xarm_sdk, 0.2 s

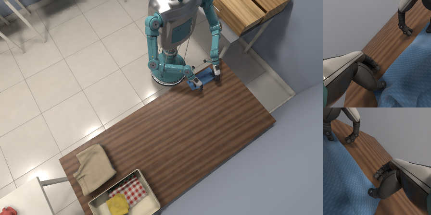R 572 -114 21, 21 4 -98, 95 23 21, 37, tips 15 21 124, 21 72 126, 4 73 125. L 581 73 21, 20 -6 -98, -94 25 -21, 36, tips 15 -22 124, 21 -72 125, 4 -73 125. Base. Camera 900 -749 1487, -24 17 -96, 57 82 0
right.set_servo_cartesian([571.6, -114.4, 21.2, 167.7, 0.3, 103.4])
right.set_gripper_position(325)
right.move_thumb(14.9, 20.9, 124.0)
right.move_index(20.9, 72.3, 125.6)
right.move_middle(3.9, 72.7, 124.9)
left.set_servo_cartesian([581.5, 72.9, 20.8, -167.9, -0.4, -105.0])
left.set_gripper_position(319)
left.move_thumb(15.3, -21.5, 124.2)
left.move_index(21.2, -72.4, 125.3)
left.move_middle(4.0, -72.6, 125.2)
base.move(0.0, 0.0, 0.0)

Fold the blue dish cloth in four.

right.set_servo_cartesian([571.4, -114.6, 19.4, 167.7, 0.3, 103.4])
right.set_gripper_position(352)
right.move_thumb(15.8, 17.9, 124.3)
right.move_middle(3.5, 73.2, 124.7)
left.set_servo_cartesian([581.0, 73.2, 18.2, -168.0, -0.4, -104.9])
left.set_gripper_position(353)
left.move_thumb(15.0, -17.7, 124.4)
left.move_index(21.3, -72.6, 125.5)
left.move_middle(4.5, -72.1, 126.0)
base.move(-3.9, 0.0, 0.0)
